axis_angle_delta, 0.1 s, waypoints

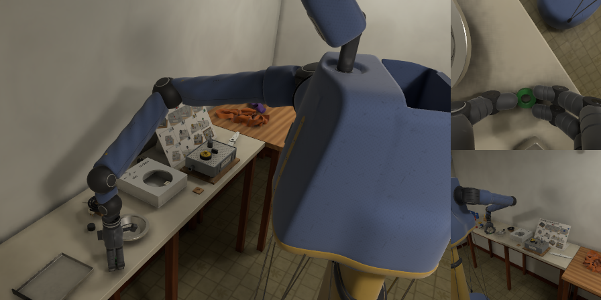R 697 -20 5, 1 0 -100, -45 89 -1, 21, tips 0 -24 158, 15 19 160, -15 20 160. Base. Camera 266 954 1108, 6 -86 -51, -99 -11 8

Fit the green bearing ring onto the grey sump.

position: 0.0 0.0 0.4; rotation: -0.49 -0.41 -0.77 0.2; gripper: 0.6; thumb: 0.0 0.2 -0.1; index: 0.0 -0.2 -0.1; middle: 0.0 -0.2 -0.1
base: 0.0 0.0 0.0
